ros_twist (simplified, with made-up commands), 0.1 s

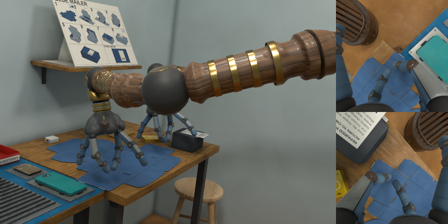R 783 -192 870, -28 0 -96, 2 100 0, 11, tips 0 -15 179, 140 0 161, 0 15 179, -140 0 161. L 746 234 870, -28 2 -96, 5 100 0, 10, tips 0 15 179, 140 0 161, 0 -15 179, -140 0 161. Base. Camera 78 1113 1309, 47 -86 -21, -86 -50 11

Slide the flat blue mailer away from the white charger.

right_twist: {linear: {x: 0.001, y: 0.001, z: -0.038}, angular: {x: 0.00, y: 0.00, z: 0.00}}
right_gripper: {position: 0.010}
right_thumb: {thumb_x: 0.000, thumb_y: 0.000, thumb_z: 0.000}
right_index: {index_x: 0.000, index_y: 0.000, index_z: 0.000}
right_middle: {middle_x: 0.000, middle_y: 0.000, middle_z: 0.000}
right_ring: {ring_x: 0.000, ring_y: 0.000, ring_z: 0.000}
left_twist: {linear: {x: -0.009, y: 0.000, z: -0.048}, angular: {x: 0.00, y: 0.00, z: 0.00}}
left_gripper: {position: 0.010}
left_thumb: {thumb_x: 0.000, thumb_y: 0.000, thumb_z: 0.000}
left_index: {index_x: 0.000, index_y: 0.000, index_z: 0.000}
left_middle: {middle_x: 0.000, middle_y: 0.000, middle_z: 0.000}
left_ring: {ring_x: 0.000, ring_y: 0.000, ring_z: 0.000}
cmd_vel: {linear: {x: 0.000, y: 0.000}, angular: {z: 0.00}}
